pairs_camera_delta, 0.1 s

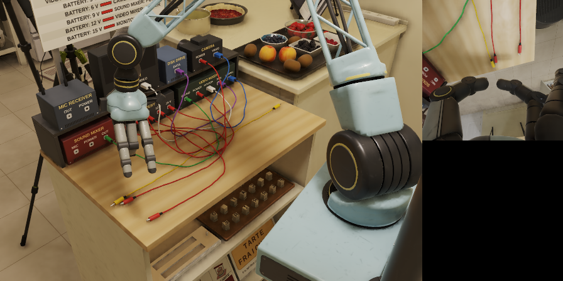R -227 23 1100, -11 86 49, 44 49 -76, 15, tips 0 -20 158, 30 125 157, 0 18 160, -30 125 157. Camera 832, 0 -81 -59

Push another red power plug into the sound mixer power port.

position x=+10 y=+42 z=+14 rotation rx=-0.2 ry=-6.6 rz=-5.4 thumb thumb_x=+0 thumb_y=+0 thumb_z=-1 middle middle_x=+0 middle_y=+0 middle_z=+0 ring ring_x=+0 ring_y=+0 ring_z=+0
